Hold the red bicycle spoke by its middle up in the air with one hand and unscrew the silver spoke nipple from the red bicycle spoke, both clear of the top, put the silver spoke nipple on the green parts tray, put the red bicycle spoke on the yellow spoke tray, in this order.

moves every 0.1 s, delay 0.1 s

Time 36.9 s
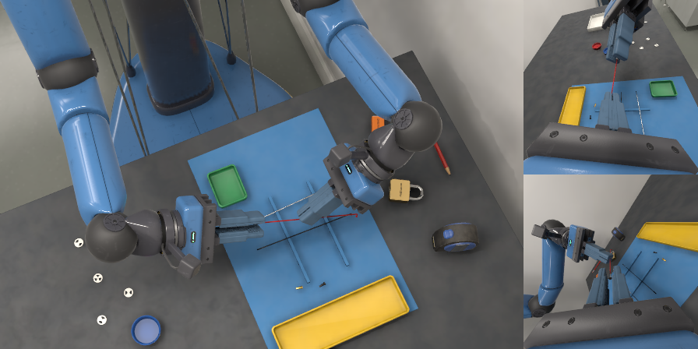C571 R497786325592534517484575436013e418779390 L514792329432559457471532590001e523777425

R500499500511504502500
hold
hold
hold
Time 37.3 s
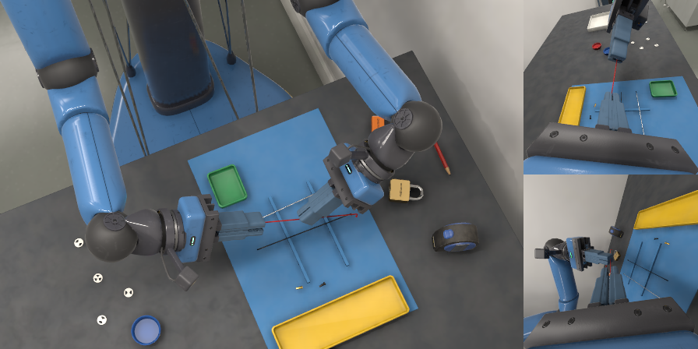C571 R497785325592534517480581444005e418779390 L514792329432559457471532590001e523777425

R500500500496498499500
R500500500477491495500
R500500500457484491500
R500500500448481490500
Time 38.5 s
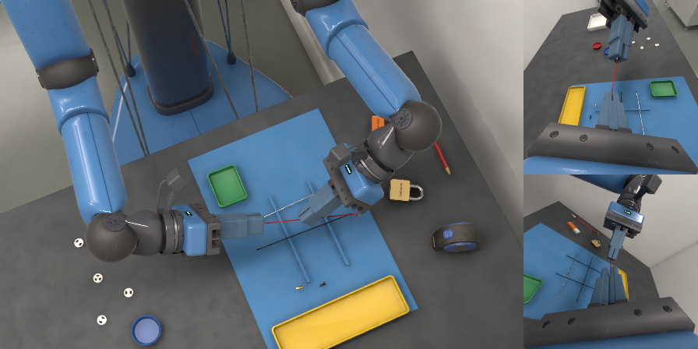C571 R497785326593534517538415464005e418779390 L515792329432559457471532590001e523777425

R500500500446480490500
R500500500445480490500
R500500500445480490500
R500500499446481490500
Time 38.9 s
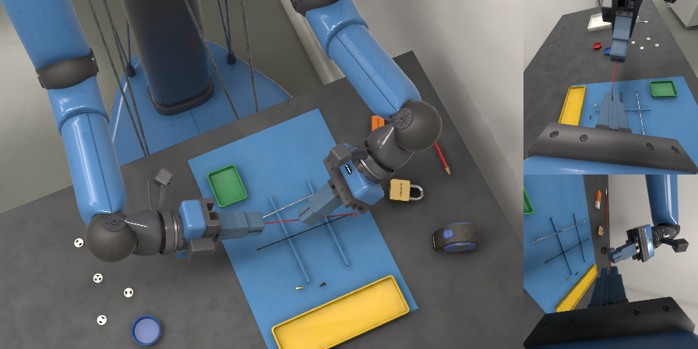C571 R497786326592534517522416549005e418779390 L514792329432559457471532590001e523777425

R500499499446481489500
R500499500446480489500
R500500500446480490500
R500500500446481490500
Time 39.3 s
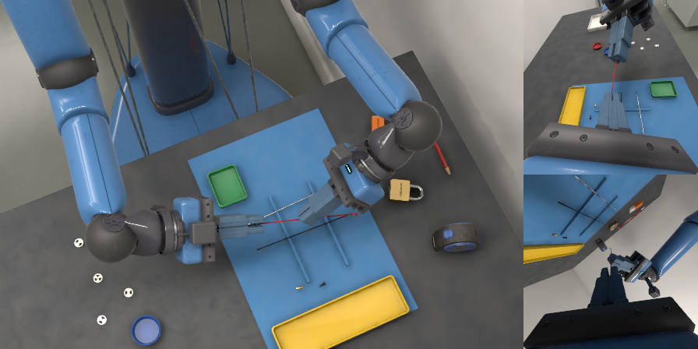C571 R497786325592534517489480597005e418779390 L514792329432559457471532590001e523777425

R500499500446481489500
R500499500445480489500
R501499500445480490500
R500500500446481490500
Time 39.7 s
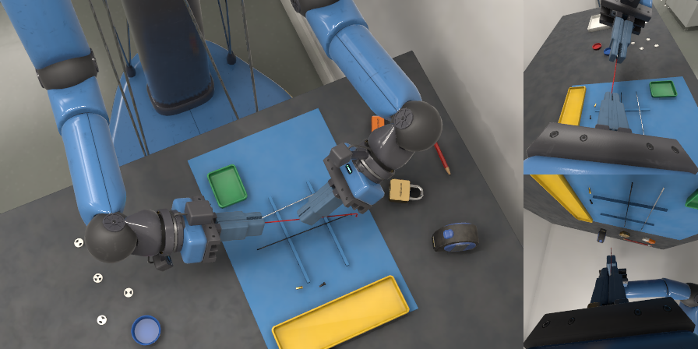C571 R497786325592534517465559572005e418779390 L515792329432559457471532590001e523777425

R500500500446480489500
R500500500446480489500
R500499500450482490510
R500499500469489494508
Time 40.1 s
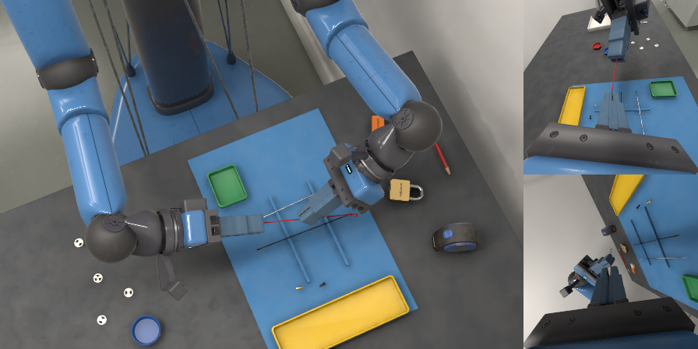C571 R497786325593534517466594496005e418779390 L514792329432559457471532590001e523777425

R500500501489496498500
hold
hold
hold
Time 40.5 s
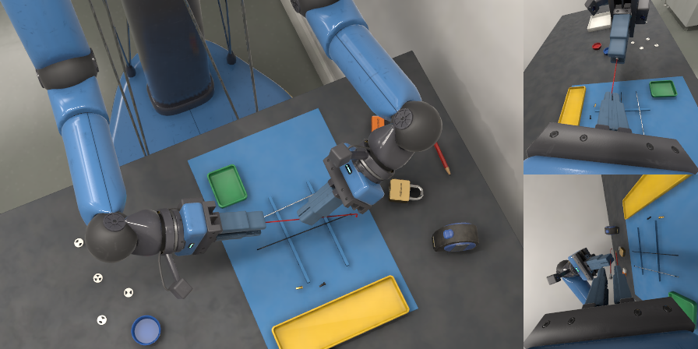C571 R497786325592534517468594485015e418779390 L514792329432559457471532590001e523777425

hold
hold
hold
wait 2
R500499500523509504500
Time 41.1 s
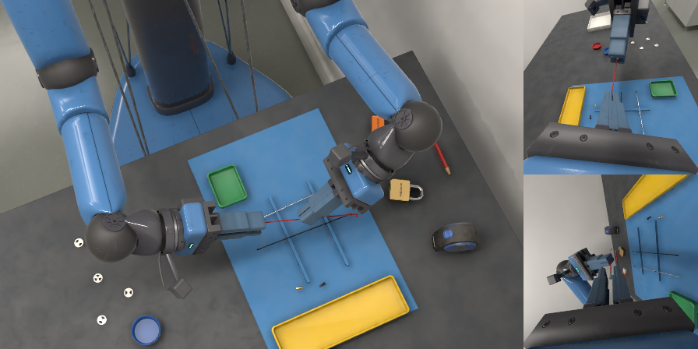C571 R497786325593534517468594485013e418779390 L514792329432559457471532590001e523777425

R500499500546517509500
R500500500553519511500
R500500500554520511500
R500500500554520510500
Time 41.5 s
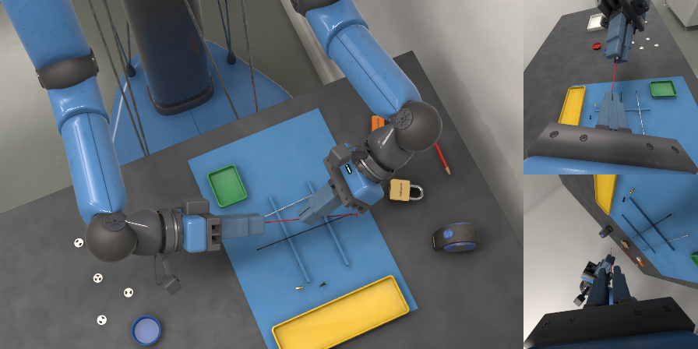C571 R497786325592534517463570561013e418779390 L514792329432559457471532590001e523777425

R500500500554520510500
R500500500554520510500
R500499500554520510500
R500499500554520511500
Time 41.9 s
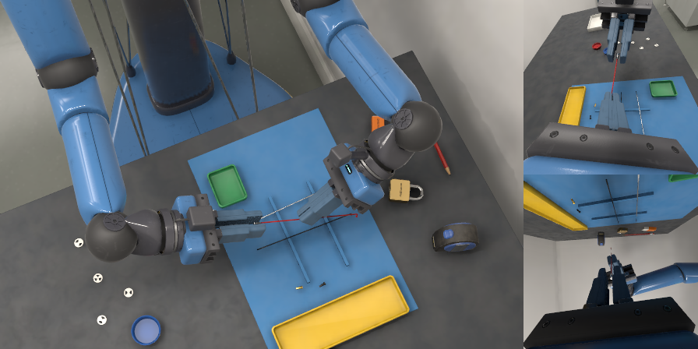C571 R497786325593534517484495599013e418779390 L514792329432559457471532590001e523777425

R500500500555519511500
R500500501555520510500
R500500500554520510500
R500500500554520510500
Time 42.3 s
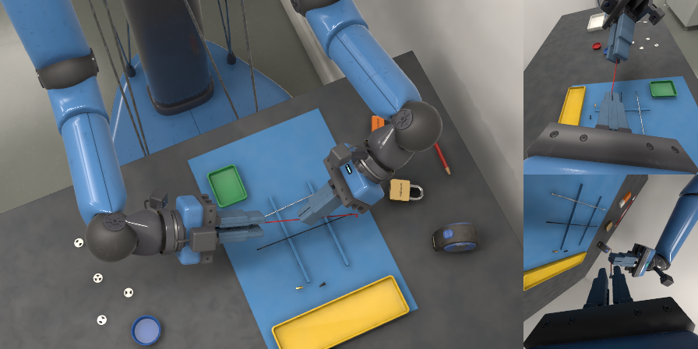C571 R497786325593534517517423562013e418779390 L514792329432559457471532590001e523777425

R500499500554520510500
R500499501554520510500
R500500501554519510500
R500500500554519510500
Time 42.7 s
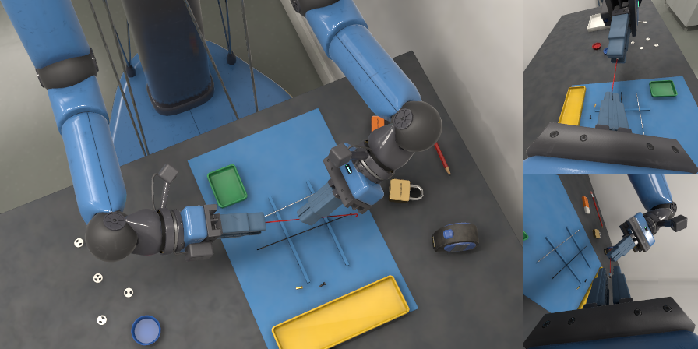C571 R498786326593534517537410479013e418779390 L514792329432559457471532590001e523777425

R500500500554520511500
R500500500554520511500
R500499500554520510500
R500499500554520510500
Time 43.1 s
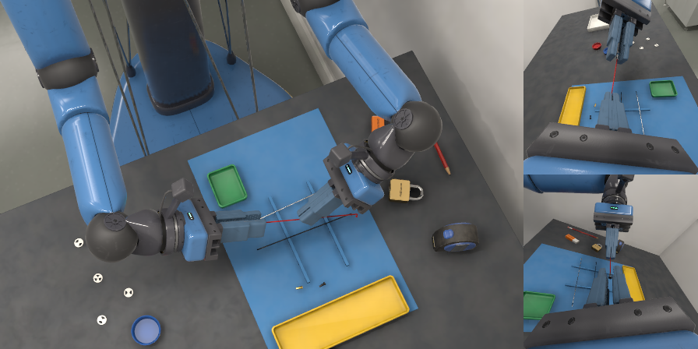C571 R498786325593534517529464411013e418779390 L514792329432559457471532590001e523777425

R500500500554520510500
R500500500554520510500
R499500500554520511500
R499500501554520511500
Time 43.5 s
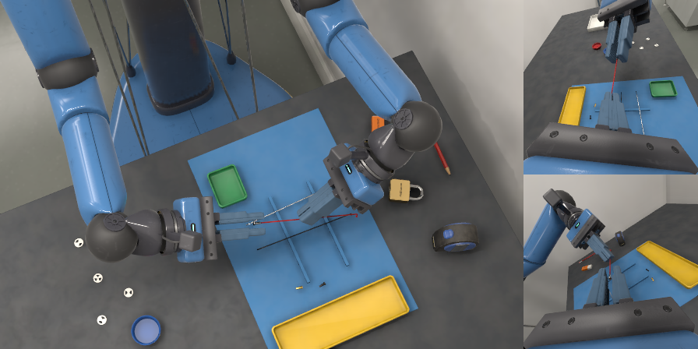C571 R497786325592534517500545411013e418779390 L514792329432559457471532590001e523777425

R500499500551519509487
R500499500531512506500
R500500500510504502500
hold
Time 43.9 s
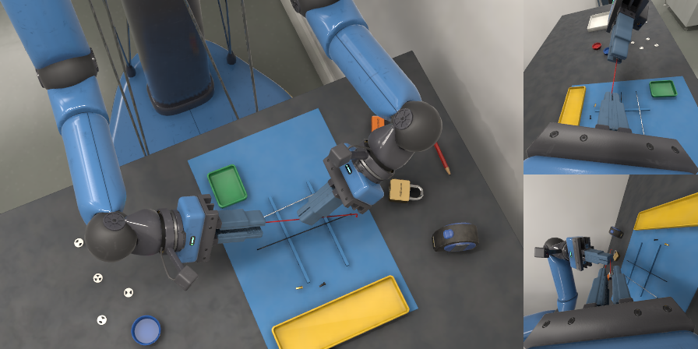C571 R497786325593534516480580444012e418779390 L514792329432559457471532590001e523777425

hold
hold
R500499500497498499500
R500499500477491496500
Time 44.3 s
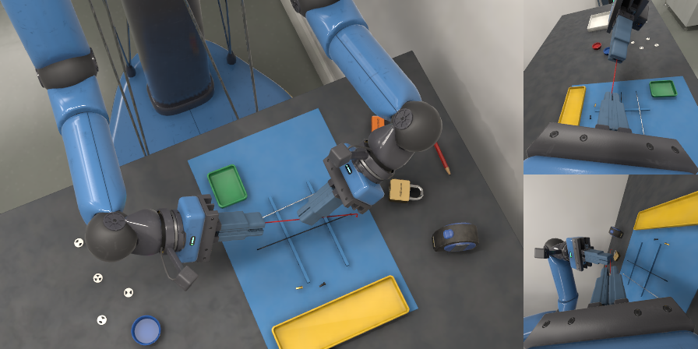C571 R497786325593534517482580442005e418779390 L514792329432559457471532590001e523777425

R500500500456484492500
R500500501448481490500
R500500501447480490500
R500500500446480490500
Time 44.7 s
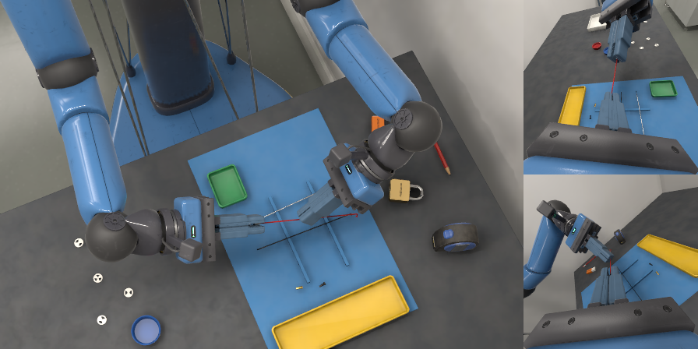C571 R497786325592534517510520403005e418779390 L514792329432559457471532590001e523777425

R500500500446480489500
R500500500446480489500
R500500500446480490500
R500500500446480490500
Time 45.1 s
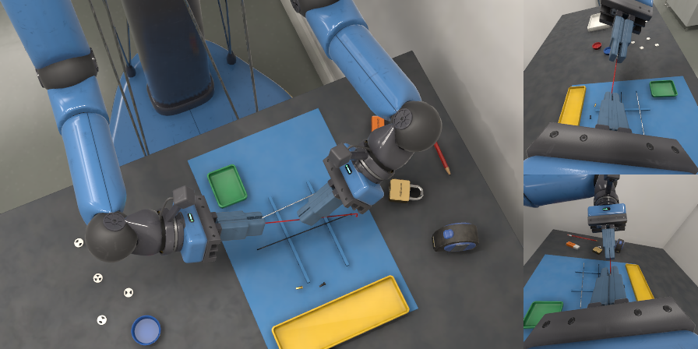C571 R497786325593534517535441428005e418779390 L514792329432559457471532590001e523777425

R500500500446480490500
R500500500445480490500
R500500500445481490500
R500500500446481490500
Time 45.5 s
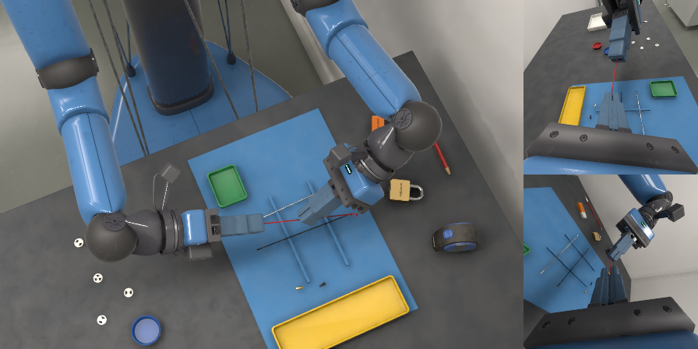C571 R497786325593534517533406507005e418779391 L514792329432559457471532590001e523777425

R500499500446480490500
R500499500446480490500
R500500499446480490500
R500500500446480490500
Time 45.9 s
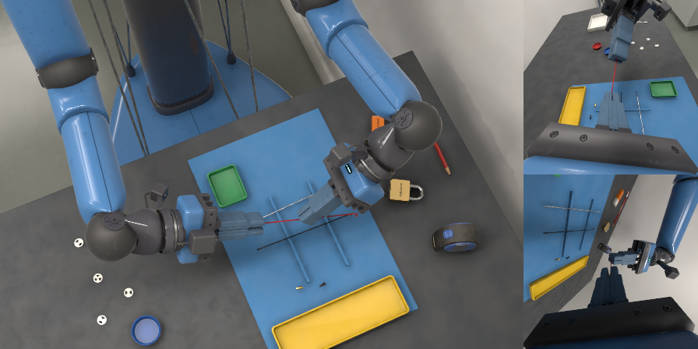C571 R497786325592534517507442581005e418779390 L514792329432559457471532590001e523777425

R500499500446480489500
R500499500446480489500
R501499500445480490500
R501500500445480490500
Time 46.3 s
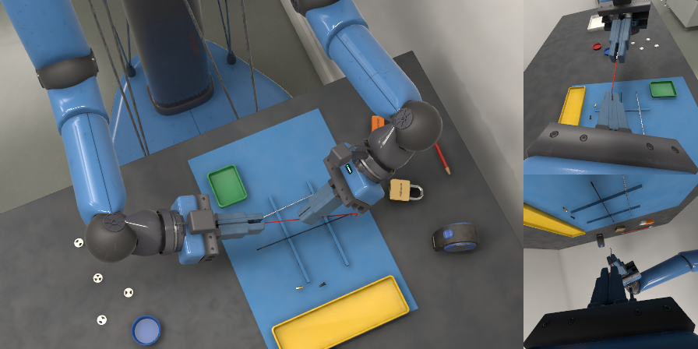C571 R497786325592534517475522594005e418779390 L515792329432559457471532590001e523777425

R500499500446480489500
R500499500446481489500
R500500500446481489500
R500500500446480490500
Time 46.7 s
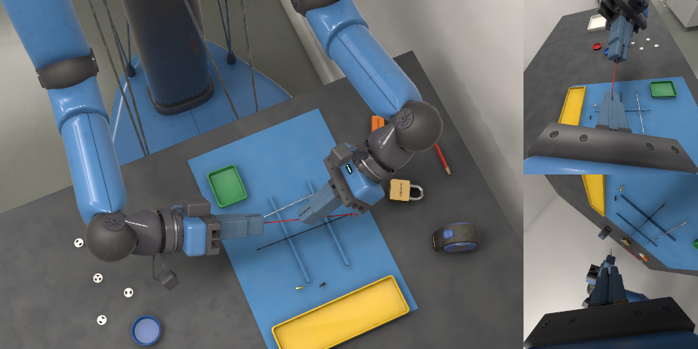C571 R497786325593534517462585536005e418779390 L515792329432559457471532590001e523777425

R500500500450481491510
R500500500469489494508
R500500500489496497500
hold
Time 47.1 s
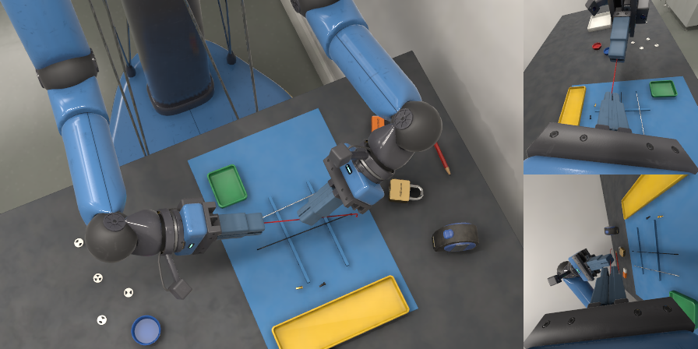C571 R497786325593534517468594485005e418779390 L514792329432559457471532590001e523777425

hold
hold
hold
hold
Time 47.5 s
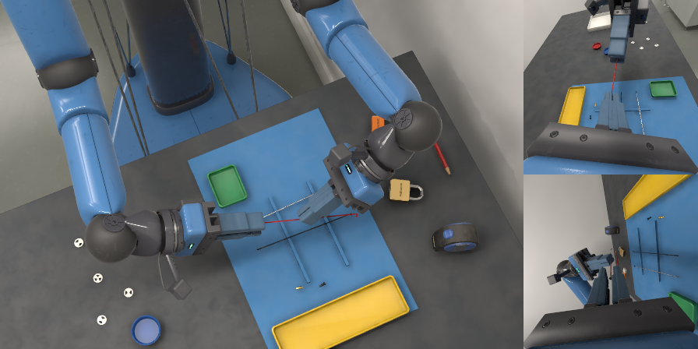C571 R497786325593534517469594485013e418779390 L514792329432559457471532590001e523777425

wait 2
R500499501523509505500
R500499501546517509500
R500500500553520510500
R500500500554520510500
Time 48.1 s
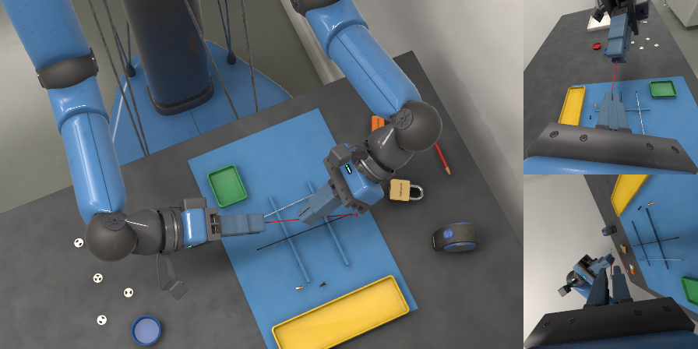C571 R497786325593534517462587532013e418779390 L514792329432559457471532590001e523777425

R500500501554520510500
R500500500554520511500
R500499500554519511500
R500499500554520510500
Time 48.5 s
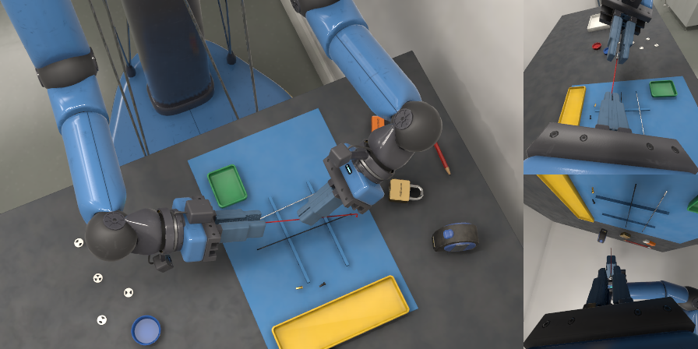C571 R497786325592534516474526593013e418779390 L514792329432559457471532590001e523777425

R500500500554520510500
R499500501554520510500
R499499501554520510500
R500499500554520510500
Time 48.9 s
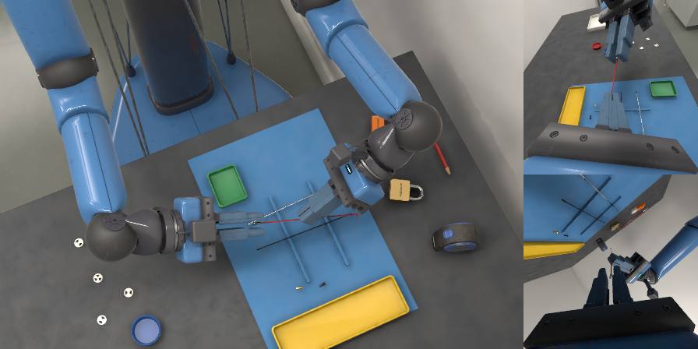C571 R497786326592534517505446584013e418779391 L514792329432559457471532590001e523777425

R500499500554520510500
R500500500554520510500
R500500500555520510500
R500500500554520510500
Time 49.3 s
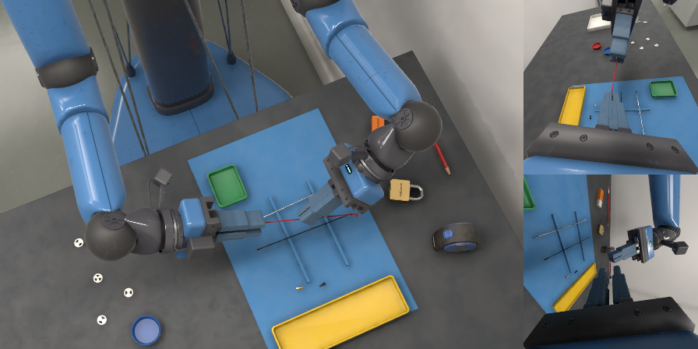C571 R497786325593534516533406512013e418779391 L514792329432559457471532590001e523777425

R500500500554520510500
R500500501554520510500
R500499501554520510500
R500499500554520510500
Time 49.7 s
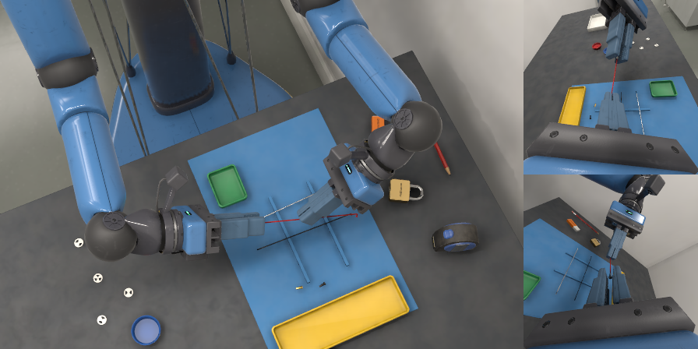C571 R497786326593534516535437431013e418779391 L514792329432559457471532590001e523777425

R500500500554520510500
R499500500554520510500
R499500500555520511500
R500499500554520511500
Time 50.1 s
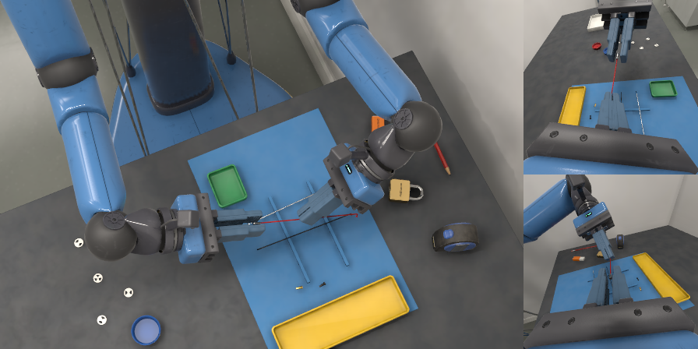C571 R497786326592534517512516402013e418779390 L514792329432559457471532590001e523777425

R500499500554520510500
R500500501550519509487
R500500501531512506500
hold
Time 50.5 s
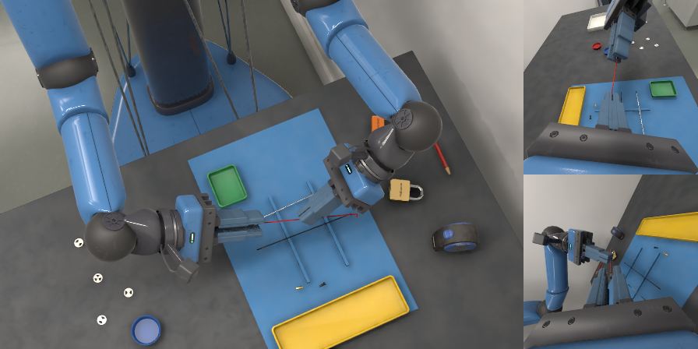C571 R497786326592534517482578441013e418779391 L514792329432559457471532590001e523777425

hold
R500500500500500500500
hold
R500500500496499499500
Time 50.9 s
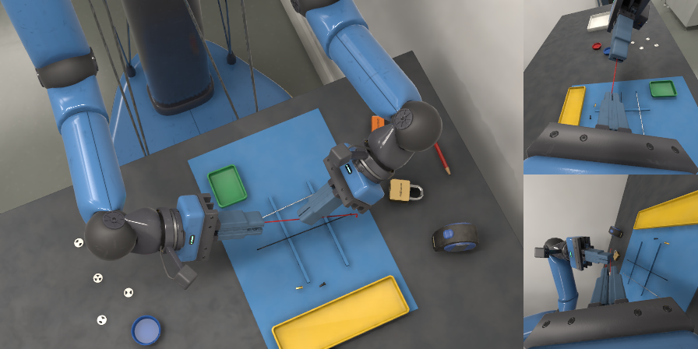C571 R497785326592534517480580444005e418779391 L514792329432559457472532590001e523777425

R500499500477491496500
R500499500457484492500
R500500500448481490500
R500500500446480490500
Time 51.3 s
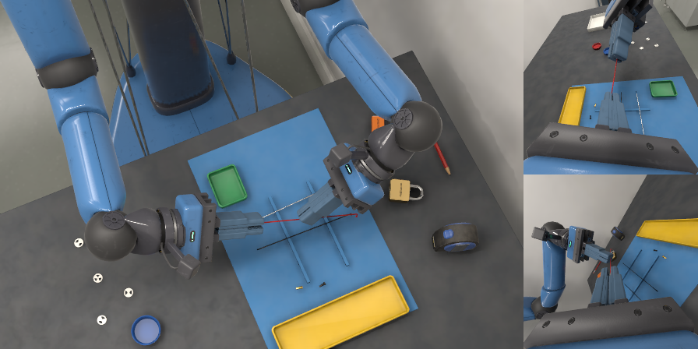C571 R497785326592534516497549413005e418779391 L514792329432559457471532590001e523777425

R500500500446480490500
R500500500446480490500
R500500500446479490500
R500500500446479490500
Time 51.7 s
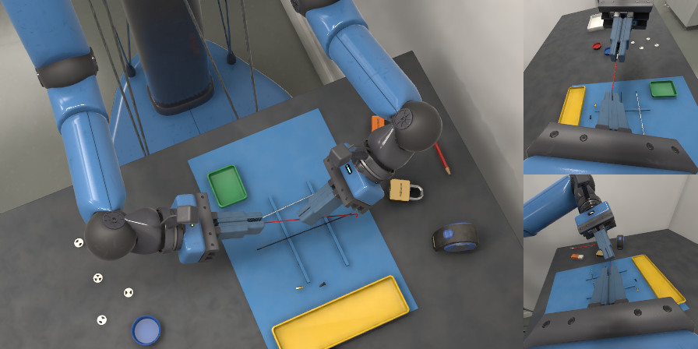C571 R497785326592534516528468410005e418779391 L514792329432559457471532590001e523777425

R500499500446480490500
R500499500446480489500
R500500500446480489500
R500500500446480490500
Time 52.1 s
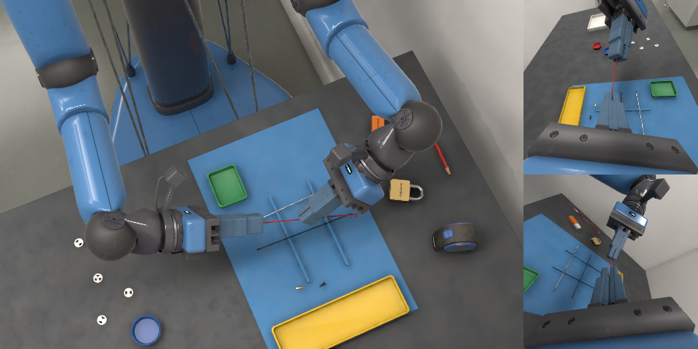C571 R497785326593534517537411474005e418779391 L514792329432559457471532590001e523777425

R500500500445480490500
R500499500446480490500
R500499500446480490500
R500500500445480490500
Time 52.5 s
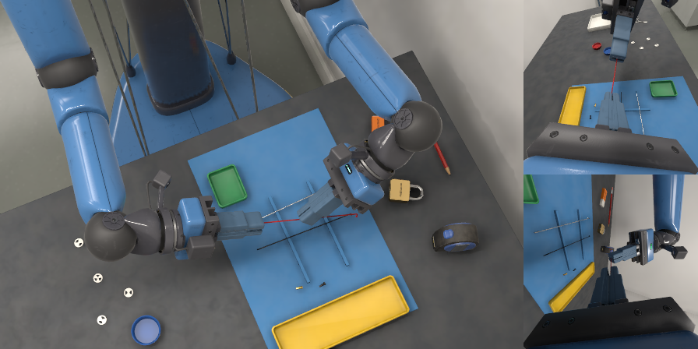C571 R497785325592534517519421558005e418779390 L514792329432559457471532590001e523777425

R500500500446480490500
R500500501446480490500
R500500500446480490500
R500499500446480490500
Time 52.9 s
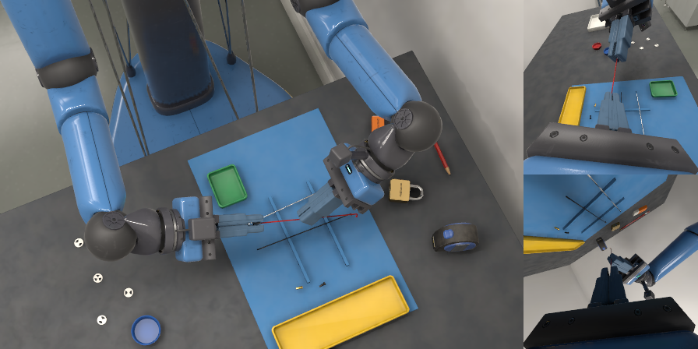C571 R497785326592535516486491599005e418779391 L514792329432559457471532590001e523777425

R500499500446480490500
R500500500446480490500
R500500500446480490500
R500500500446480490500
